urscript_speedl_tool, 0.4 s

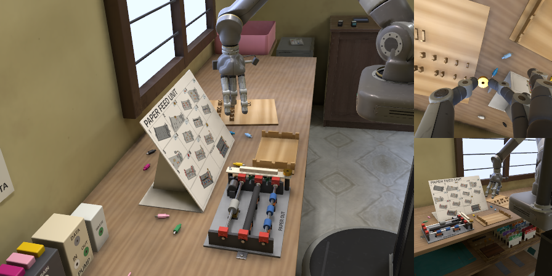R 59 564 1379, -1 100 0, 11 0 -99, 20, tips 0 -23 176, 30 101 173, 0 21 178, -30 100 173. Base. Camera 686, -3 46 89, 100 6 0

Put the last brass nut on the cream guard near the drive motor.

speedl(in_tool([0.002, 0.221, -0.012, 0.01, 0.00, -0.08]), a=5)
rq_move(246)
set_thumb([0.000, 0.000, 0.000])
set_index([0.000, 0.000, 0.000])
set_middle([0.000, 0.000, 0.000])
set_ring([0.000, 0.000, 0.000])
set_base([0.000, 0.000, 0.000])
